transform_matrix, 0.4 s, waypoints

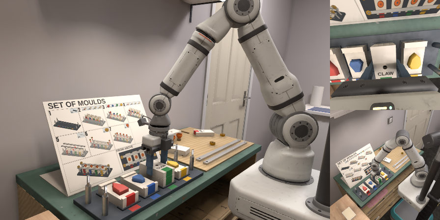R 398 261 935, 0 0 -100, 3 -100 0, 58. Base. Camera -123 848 1286, 64 -75 -18, -75 -66 6
matrix: 1.000 0.025 0.002 0.398 0.025 -1.000 -0.001 0.261 0.002 0.001 -1.000 0.935; gripper: 0.058
base: 0.000 0.000 0.000

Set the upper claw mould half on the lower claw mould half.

matrix: 1.000 0.025 0.001 0.397 0.025 -1.000 -0.001 0.260 0.001 0.001 -1.000 0.934; gripper: 0.073
